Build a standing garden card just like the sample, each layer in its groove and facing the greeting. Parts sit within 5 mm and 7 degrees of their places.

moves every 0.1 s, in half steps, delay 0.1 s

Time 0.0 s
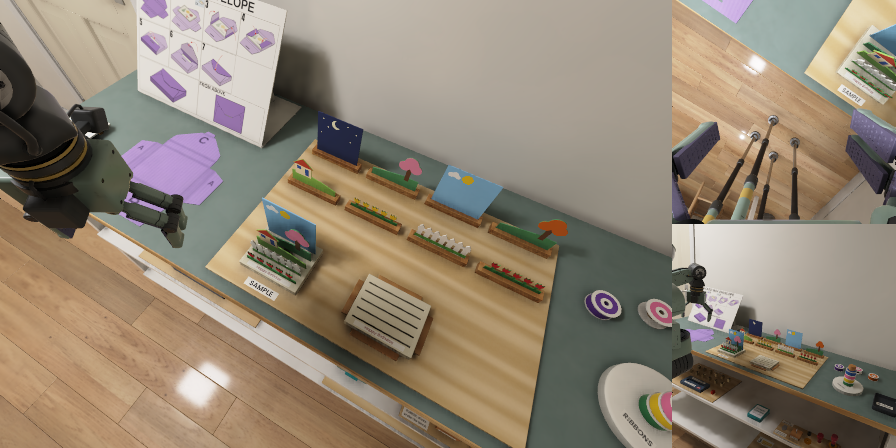C557 R437589302493600506600506506120e380561239

hold
Re499512508
Re499530520
Re499544530
Re501534523
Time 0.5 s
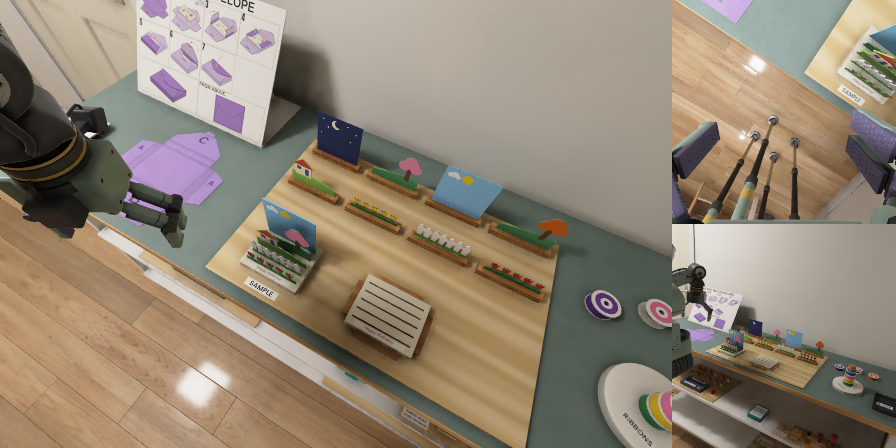C557 R437589302493600506600506506120e380563241

hold
hold
hold
hold
hold
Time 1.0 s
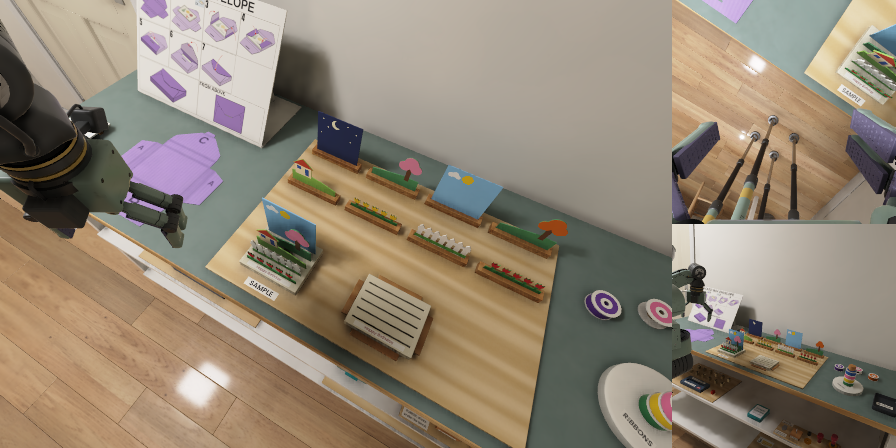C557 R437589302493600506600506506120e380568244

B503504501
B507511503
B511518505
B515525507
B518530509
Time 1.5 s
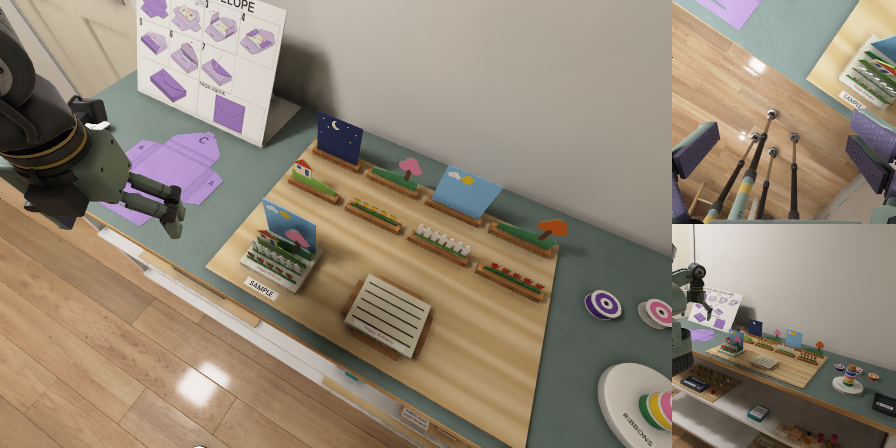C557 R435589307493600506600506507120e379568248

B522535510
B524538511
B525541512
B525541512
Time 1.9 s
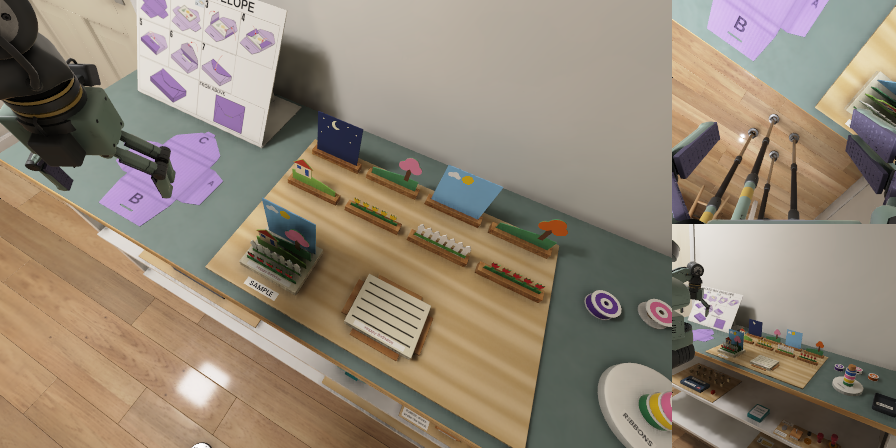C557 R426589326493600506599506510120e370568268

B525541512
B524539511
B522536510
B520533509
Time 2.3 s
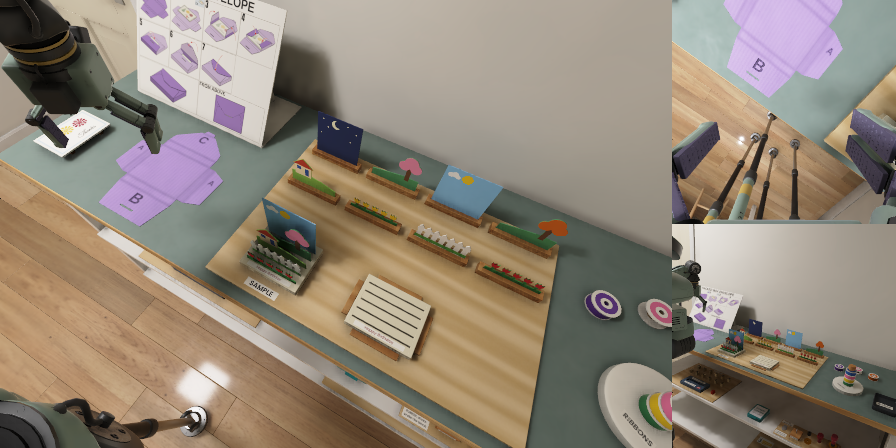C557 R416589344493600506599506513120e364568282

B516526508
B513520506
B509514504
B504507502
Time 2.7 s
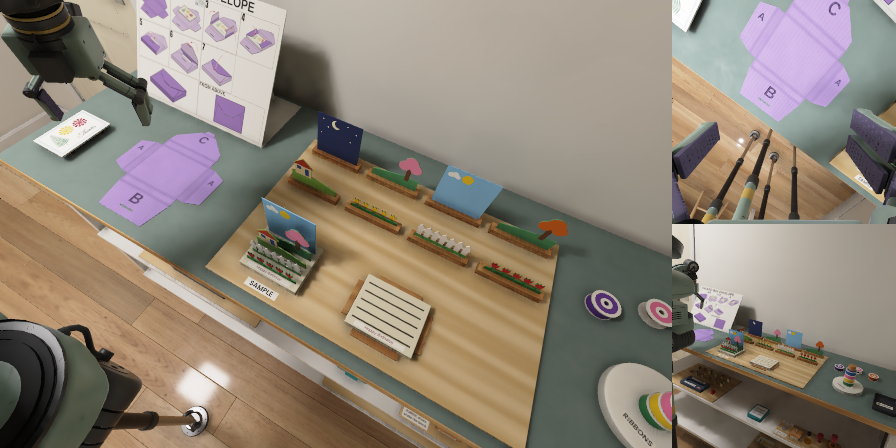C557 R409589358493600505599506516120e358568295

hold
hold
hold
hold
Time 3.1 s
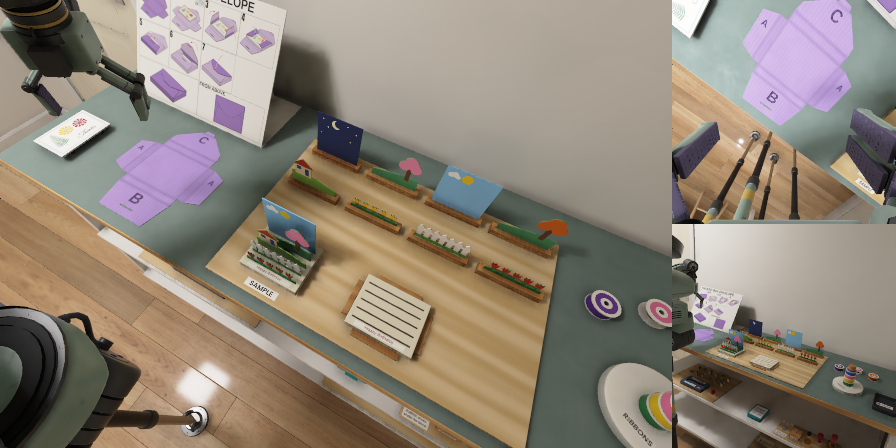C557 R408589359493600506599506516120e357568296

hold
hold
R516498497500492497497e502480490
R535498491502482493492e507464484
